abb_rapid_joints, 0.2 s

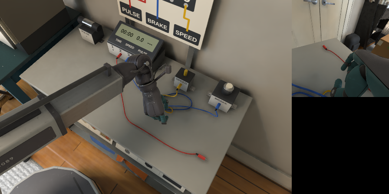R joints -6 80 190 -40 -90 147, 726 -74 71, 38 -23 -89, -62 -78 -7, 10, tips 18 27 104, 18 68 105, 6 36 86, -9 32 79, -18 32 70. Torso joints 578. Base. Camera 456 -329 827, 29 42 -86, 79 -61 -3
MoveAbsJ [-5.7,80.5,190.5,-39.8,-90.3,147.5], vmax, fine, tool0;
g_MoveTo 9.9;
Set_thumb [17.7,27.3,103.7];
Set_index [17.6,68.5,105.4];
Set_middle [6.3,36.0,86.2];
Set_ring [-8.9,31.7,78.5];
Set_little [-18.3,32.4,70.1];
Set_torso [577.7];
Set_base [0.0,0.0,0.0];

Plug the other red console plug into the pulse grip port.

MoveAbsJ [-0.9,80.1,215.4,-39.2,-93.6,151.5], vmax, fine, tool0;
g_MoveTo 9.4;
Set_index [18.1,68.4,104.7];
Set_middle [6.4,35.7,86.4];
Set_ring [-9.1,31.5,77.5];
Set_little [-18.0,32.4,70.2];
Set_base [0.1,0.1,0.0];
